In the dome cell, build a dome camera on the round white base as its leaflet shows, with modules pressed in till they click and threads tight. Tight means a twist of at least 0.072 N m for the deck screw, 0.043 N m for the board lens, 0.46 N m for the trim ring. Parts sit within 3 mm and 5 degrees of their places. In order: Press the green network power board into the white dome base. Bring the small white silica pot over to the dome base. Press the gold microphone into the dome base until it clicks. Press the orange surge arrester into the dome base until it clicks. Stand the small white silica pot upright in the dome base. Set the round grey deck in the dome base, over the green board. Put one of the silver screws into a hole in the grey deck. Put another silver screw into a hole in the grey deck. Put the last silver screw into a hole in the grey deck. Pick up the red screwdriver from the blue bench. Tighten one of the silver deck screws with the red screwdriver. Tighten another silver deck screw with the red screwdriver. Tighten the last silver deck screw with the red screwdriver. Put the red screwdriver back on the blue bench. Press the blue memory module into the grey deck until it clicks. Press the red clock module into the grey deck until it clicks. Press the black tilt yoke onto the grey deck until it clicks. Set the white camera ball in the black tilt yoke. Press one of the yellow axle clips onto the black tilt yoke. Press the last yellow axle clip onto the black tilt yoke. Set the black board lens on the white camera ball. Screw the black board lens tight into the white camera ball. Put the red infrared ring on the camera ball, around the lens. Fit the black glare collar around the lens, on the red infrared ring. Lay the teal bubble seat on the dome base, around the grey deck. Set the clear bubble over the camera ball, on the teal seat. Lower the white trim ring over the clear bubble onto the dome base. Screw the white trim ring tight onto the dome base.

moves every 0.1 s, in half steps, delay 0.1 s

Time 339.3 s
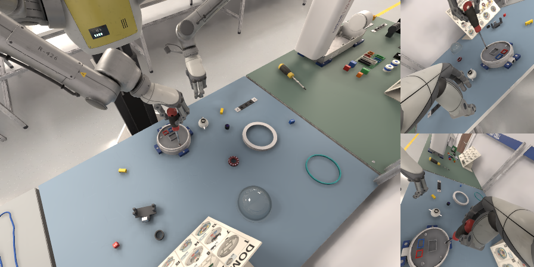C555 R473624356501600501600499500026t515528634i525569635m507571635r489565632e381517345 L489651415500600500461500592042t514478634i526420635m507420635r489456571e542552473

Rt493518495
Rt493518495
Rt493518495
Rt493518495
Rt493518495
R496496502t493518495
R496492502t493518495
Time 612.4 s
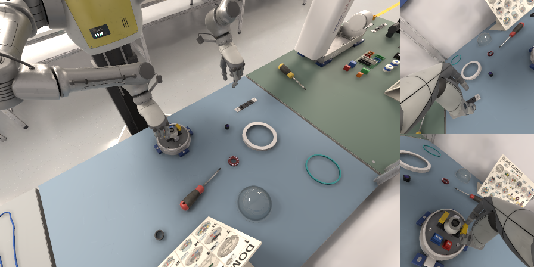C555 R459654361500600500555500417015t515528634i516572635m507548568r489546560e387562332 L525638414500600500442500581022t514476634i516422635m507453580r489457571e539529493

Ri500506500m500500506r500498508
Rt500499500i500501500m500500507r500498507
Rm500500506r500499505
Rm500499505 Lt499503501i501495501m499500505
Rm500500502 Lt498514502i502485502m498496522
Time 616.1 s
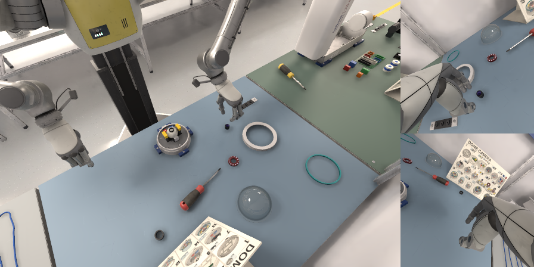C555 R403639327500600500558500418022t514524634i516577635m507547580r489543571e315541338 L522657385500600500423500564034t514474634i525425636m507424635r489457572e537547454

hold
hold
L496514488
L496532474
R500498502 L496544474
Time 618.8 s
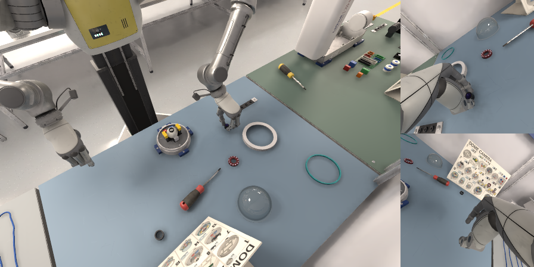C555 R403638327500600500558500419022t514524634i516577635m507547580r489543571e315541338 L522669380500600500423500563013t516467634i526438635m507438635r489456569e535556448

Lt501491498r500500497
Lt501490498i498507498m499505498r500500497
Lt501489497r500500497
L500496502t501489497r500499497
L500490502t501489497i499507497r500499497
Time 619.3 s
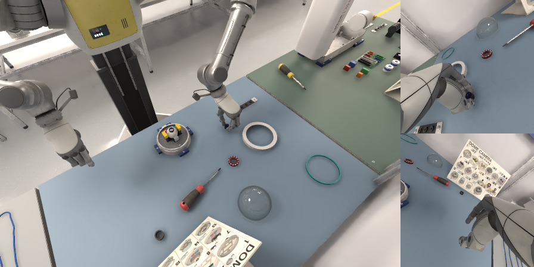C555 R403638327500600500558500419022t514524634i516577635m507547580r489543571e315541338 L522669379500600500423500563012t516467634i526438636m506439635r489456565e535556448

L500478502t501489497i499508497r500499497
L500456504t501488497m500505498r500499498e500466508
L498432502500498500500t501488497e498452510
L494408500500488500500t501487496i498508497r500498499e494438510
L488398500500476500500t501486496i498509497m500505497e488436504
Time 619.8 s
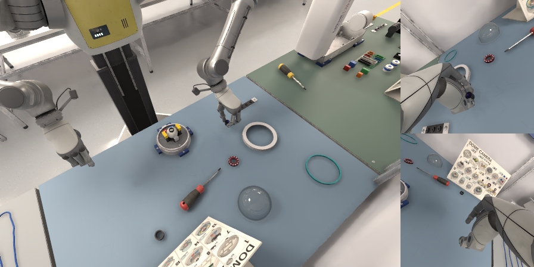C555 R403638327500600500558500419022t514524634i516577635m507547580r489543571e315541338 L522660379500600500422500563012t516466634i526438636m506439635r489455561e535549450

L478406498500460500500t501486496
L472424494502446500500t501486496
L468450492502436502500t501486496
L466472492502430502500t501486496m500505498
L464488494502428500500t501486496
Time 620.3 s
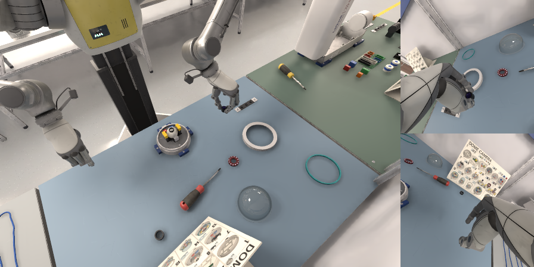C555 R403638327500600500558500419022t514524634i516577635m507547580r489543571e315541338 L517639378500600499404500529011t516466634i527438636m506439635r489453560e530538445

L462496494502426500500t501486496i497509497
L462500494502426500500t501486496
L464502494502426500500t501486496e462532440
L464500494500426500500t501486496
L464500494500426500500t501486496
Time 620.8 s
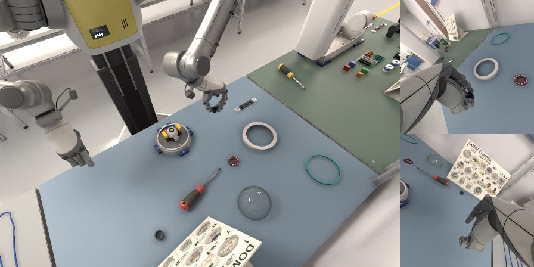C555 R403638327500600500558500419022t514524634i516577635m507547580r489543571e315541338 L507637376500600500407500463012t516466634i526438636m507439635r489453560e521544430

L464502494500428500500t501486496
L464500494502428500500t501486496
L464500494502428500500t501487496e474532470
L466500494500428502500t501487496i498510496e476520474
L466498494498428500500t501486496e484522482
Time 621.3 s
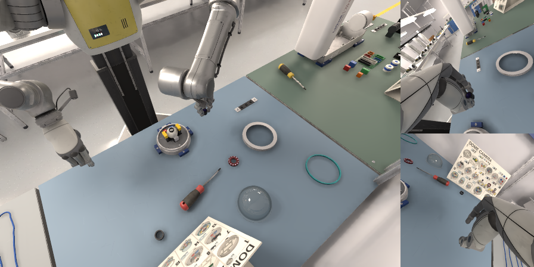C555 R403639327500600500558500419022t514524634i516577635m507547580r489543571e315541338 L498638374501600501450501413012t516466634i525438636m507439635r489453560e515552421

L466498494498426500500t500486496e494528492
L466500496500426502500t500486496
L466500494500428502500t500486496
L466500494498428502500t500486496
L466500496498428502500t500486496
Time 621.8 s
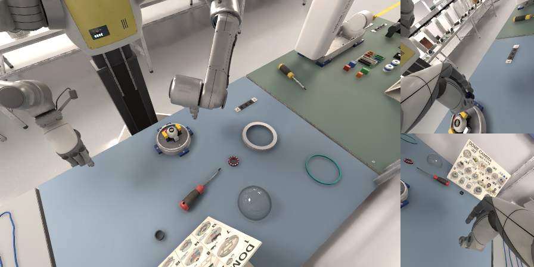C555 R403638327500600500558500419022t514524634i516577635m507547580r489543571e315541339 L488637371501600501515501401012t516466634i525438636m507439635r489453560e514559419

L466500496498426502500t500486496
L466500496498426500500t500486496
L466498494498426500500t500486496
L466500494498428502500t500486496
L464500494498428502500t500486496
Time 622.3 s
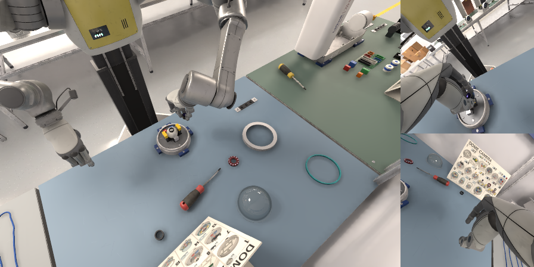C555 R403638327500600500558500419022t514524634i516577635m507547580r489543571e315541339 L479637369501600501573500432012t516466634i525438636m507439635r489453560e520563425

L466500496498426502500t500486496
L466500496498426502500t500486496
L468502496496430502500t500486496m500504498
L470508496496438502500t500486496
L474514498496446502500t500486496
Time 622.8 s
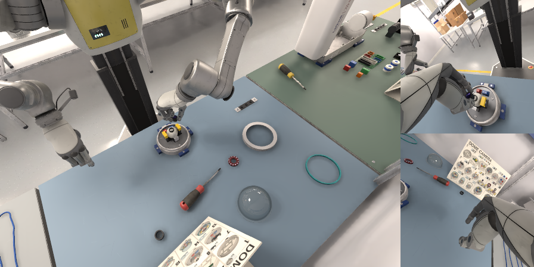C555 R403638327500600500558500419022t514524634i516577635m507547580r489543571e315541339 L470638366501600501600499491012t516466634i525438636m507439635r489453560e527564434

L480520500498458502500t500486496
L486522500498470500500t500486496
L492520502496484500500t500486496m500504499
L498516504496492500500t500486496
L500510504t500486496
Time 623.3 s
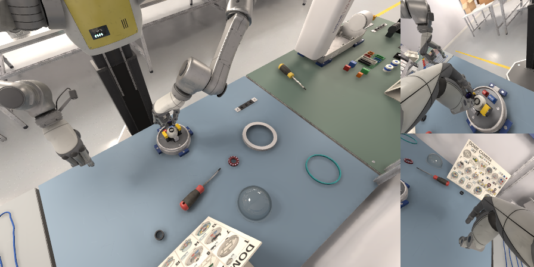C555 R403639327500600500558500419022t514524634i516577635m507547580r489543571e315541339 L465644365500600500597500525012t516466634i525438636m507439635r489453560e530564438

Lt500486496
Lt500486496
Lt500486496
Lt500486496
Lt499486496
L500500504t499486496
L502512502t499486496
L502524502t499486496
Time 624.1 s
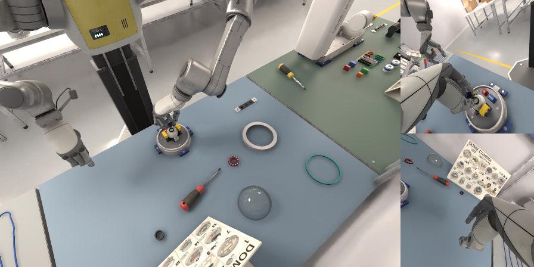C555 R403638327500600500558500419022t514524634i516577635m507547580r489543571e315541339 L465645365500600500597500526012t516466634i525438636m507439635r489453560e530565438

L502524502t499486496
L502516502t499486496
L500510502t499486496
L500508504t499486496
L500504504t499486496
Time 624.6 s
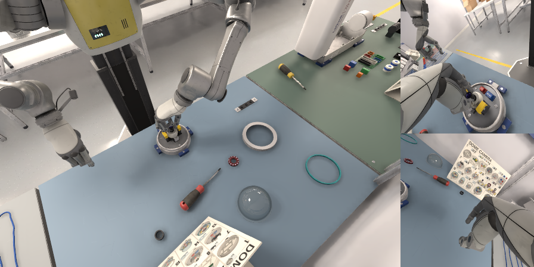C555 R403639327500600500558500419022t514524634i516577635m507547580r489543571e315541339 L465650365500600500597500526012t516466634i525438636m507439635r489453560e530568437

Lt499487496
Lt499487496
Lt499486496
Lt499486496
Lt499486496
L500500504500504500500t499486496
L500500504500528500500t499486496
L498500504500554500500t499486496
L498500504500582500500t499486496
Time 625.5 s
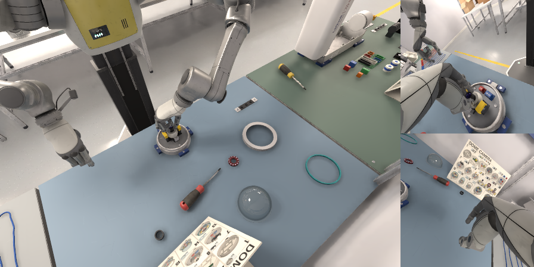C555 R403638327500600500558500419022t514524634i516577635m507547580r489543571e315541338 L465650365500600500598500518012t516466634i525438636m507439635r489453560e529570436

L500500506500600500500t499486496
L500500506502610500500t499486496
L498500506502612498500t499486496
L500500506500612498500t499486496
L500500506500610498500t499486496
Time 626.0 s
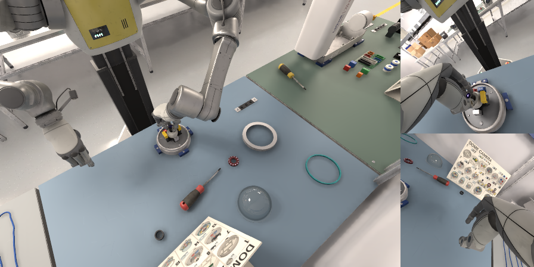C555 R403639327500600500558500419022t514524634i516577635m507547580r489543571e315541338 L465650366499600499570500429012t516466634i525438635m507439635r489453560e511573417

L500500506500610496500t499486496
L502498506502612496500t499486496
L502500506502612496500t499486496
L502500506500612498500t499486496
L502500504500612498500t499486496
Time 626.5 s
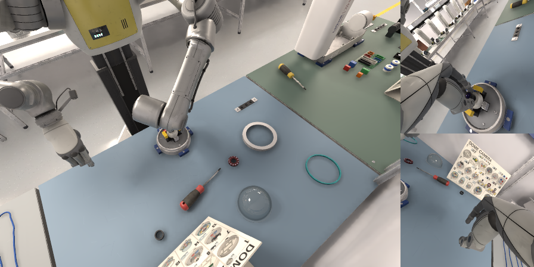C555 R403639327500600500558500419022t514524634i516577635m507547580r489543571e315541338 L465650366499600500488500401012t516466634i525438635m507439635r489453560e498567407

L504500504500612498500t499486496
L504500504500612498500t499486496
L504500502500610498500t499486496e484444496
L504500502500610498500t499486496
L502500502500612498500t499486496
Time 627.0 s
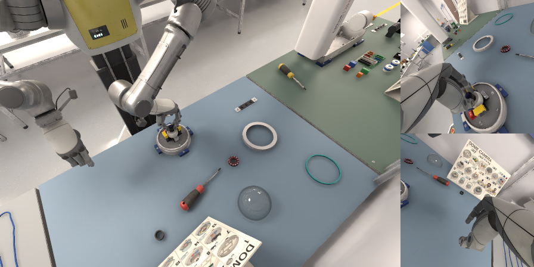C555 R403638327500600500558500419022t514524634i516577635m507547580r489543571e315541338 L466650366499600500409499458012t516467634i525438635m507439635r489453560e493553405

L502498500500612498500t499486496
L502498500498612500500t499486496
L502500500498612500500t498486496
L500500502500610500500t498486496
L500498502500610500500t498486496
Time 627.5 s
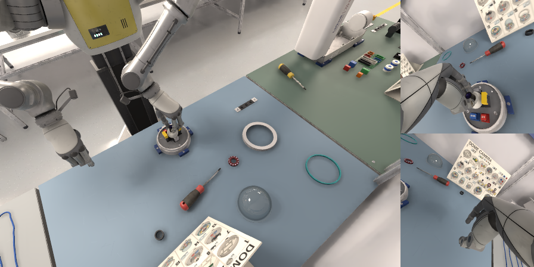C555 R403638327500600500558500419022t514524634i516577635m507547580r489543571e315541338 L466650365500600500416500555012t516467634i525438635m507439635r489453560e498540411

L498500500498608502500t498486496e548468546
L498500502498594502500t498486496
L500498504500572502500t498486496
L500498504500542502500t498486496
Lt498486496
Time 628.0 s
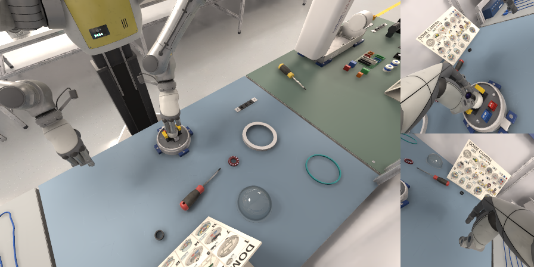C555 R403638327500600500558500419022t514524634i516577635m507547580r489543571e315541338 L466650365501600500488500599012t516467634i525438635m507439635r489453560e507532420

Lt498486496
Lt498486496
Lt499490498i499507498m500503499
Lt499497499i500502499m500501499
Lt500501500i500499500m500499500
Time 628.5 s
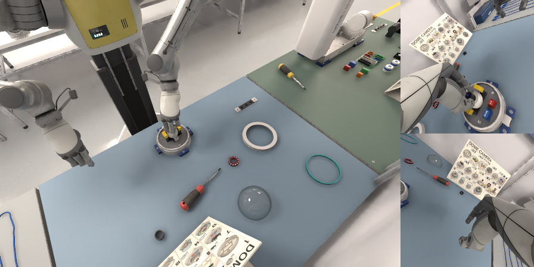C555 R403638327500600500558500419022t514524634i516577635m507547580r489543571e315541338 L466650365500600500494500600012t516467634i526438636m507439635r489453560e508531421

L500500502
Lt500501500i499499500m500499500
Lm500499500
Lt500503500i500497500m500497500
Lt499506500i500491500m500490500r500501503
Lt499507500i500490500m500489500r500501505
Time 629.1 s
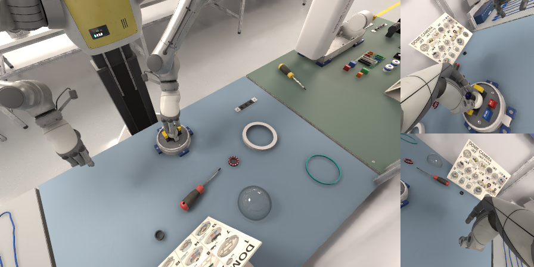C555 R403638327500600500558500419022t514524634i516577635m507547580r489543571e315541338 L466650365500600500494500600018t515470634i525435636m507436635r489453560e508531421

Lt499504500m500492500r500501506
Lt500500499i500497500r500501506
Lt500498500r500501505
Lt500498500r500502504
hold
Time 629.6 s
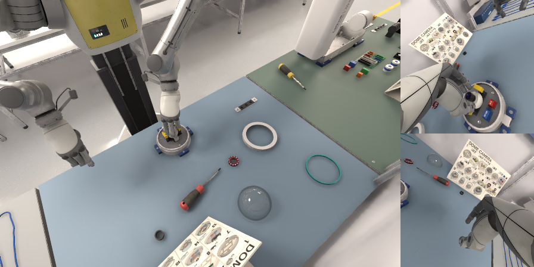C555 R403638327500600500558500419022t514524634i516577635m507547580r489543571e315541338 L466650365500600500494500600032t515474634i525426636m507426635r489455569e508531421

L500498504500496500500t500499500r500501502
L500498506500474500500r500500501
L500498508500446500500
L500500508500418498500e470532464
L498500504500400498500e454534452
